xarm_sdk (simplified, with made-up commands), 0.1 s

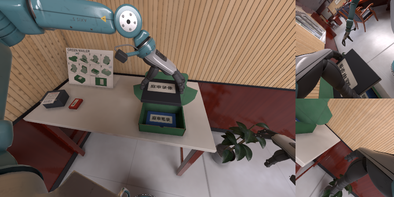R 481 -341 911, 25 6 -97, 94 22 25, 96, tips 15 -10 124, 21 102 125, 4 104 125. L 446 94 1116, 0 0 -100, -25 97 0, 96, tips 16 24 117, 22 -115 118, 5 -115 123. Base. Head 22 44. Camera 146 31 1363, 67 27 -69, 37 -93 0
right.set_servo_cartesian([481.3, -340.9, 911.0, 165.3, 0.0, 103.1])
right.set_gripper_position(850)
right.move_thumb(15.3, -9.6, 123.6)
right.move_index(20.7, 102.1, 125.4)
right.move_middle(4.1, 104.1, 124.9)
left.set_servo_cartesian([446.1, 94.3, 1116.4, -180.0, -0.2, -165.3])
left.set_gripper_position(850)
left.move_thumb(15.6, 24.5, 116.7)
left.move_index(21.8, -115.2, 118.4)
left.move_middle(4.8, -115.0, 123.2)
base.move(0.0, 0.0, 0.0)
head.move(21.6, 43.9)

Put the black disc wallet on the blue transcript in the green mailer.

right.set_servo_cartesian([481.3, -341.1, 910.9, 165.3, 0.0, 103.1])
right.move_thumb(15.3, -9.9, 124.5)
right.move_index(20.7, 103.7, 124.8)
right.move_middle(4.1, 104.4, 125.7)
left.set_servo_cartesian([449.5, 93.9, 1106.0, -180.0, -0.2, -165.3])
left.move_thumb(12.2, 17.7, 118.7)
left.move_index(21.2, -99.5, 123.3)
left.move_middle(4.9, -95.3, 126.2)
base.move(0.0, -0.2, 0.0)
head.move(21.5, 43.9)
